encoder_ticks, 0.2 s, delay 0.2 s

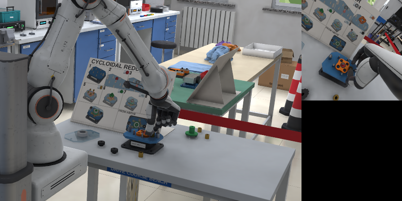R joints 34 15 125 63 30 -101, 548 -190 912, 2 10 -99, 100 0 2, 13, tips 24 42 155, 25 91 157, 9 61 104, -14 57 92, -31 56 82. Torso joints 536. Base. Camera -1169 -852 1565, 89 36 -27, 39 -92 7
2435,2218,3473,2764,2388,896,13,24,42,155,25,91,157,9,61,104,-14,57,92,-31,56,82,536,0,0,2048

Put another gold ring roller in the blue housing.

2431,2201,3428,2646,2404,1030,19,24,38,155,24,96,156,9,62,106,-14,57,94,-30,56,84,536,0,0,2048
